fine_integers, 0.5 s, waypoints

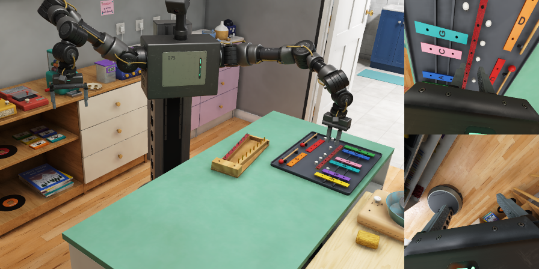R 350 -528 1027, 0 0 -100, 0 -100 0, 110. L 591 556 867, 0 -1 -100, -82 -58 0, 29. Base. Camera 1994 -528 1688, -85 29 -44, 30 95 5
34995,-52767,102654,-31412,3,-5,11000,59137,55640,86743,27833,-14455,13,2900,0,0,0

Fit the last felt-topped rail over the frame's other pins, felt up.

34983,-52790,102646,-31410,4,1,11000,59386,56023,83669,27897,-14483,7,2900,3,0,0
